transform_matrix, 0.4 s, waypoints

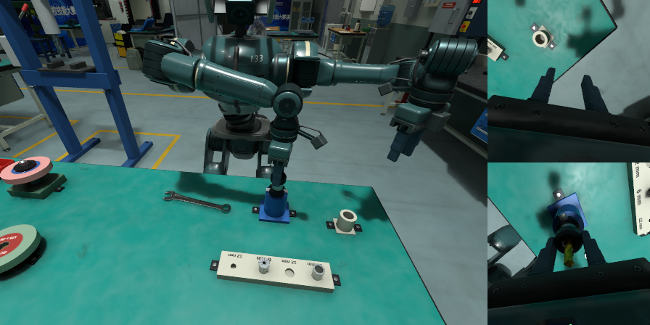R 392 148 144, 0 0 -100, 98 -20 0, 41. L 381 430 234, 0 0 -100, -55 84 0, 44. Base. Camera 864 106 515, -81 -9 -58, -12 99 1
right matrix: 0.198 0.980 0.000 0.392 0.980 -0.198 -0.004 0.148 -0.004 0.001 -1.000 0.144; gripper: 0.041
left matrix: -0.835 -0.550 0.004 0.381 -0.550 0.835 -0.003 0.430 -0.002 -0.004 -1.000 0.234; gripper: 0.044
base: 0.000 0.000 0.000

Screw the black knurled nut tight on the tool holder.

right matrix: 0.919 0.394 0.001 0.394 0.394 -0.919 -0.005 0.149 -0.001 0.005 -1.000 0.144; gripper: 0.029
left matrix: -0.835 -0.550 0.005 0.382 -0.550 0.835 0.002 0.430 -0.005 -0.001 -1.000 0.233
base: 0.001 0.000 -0.001
